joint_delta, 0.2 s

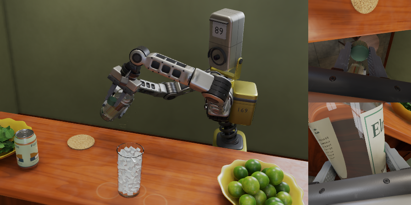R joints 64 -10 -47 64 -99 50 -75, 518 246 1127, 12 96 -27, 81 6 59, 79. L joints -2 128 16 84 -56 77 84, 451 449 1280, 46 2 -89, 87 -18 45, 32. Torso joints 441. Camera 107 1495 1816, 16 -88 -44, -98 -20 6

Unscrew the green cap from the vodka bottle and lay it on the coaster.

R501501501504501501504490 L412503518425469491318468
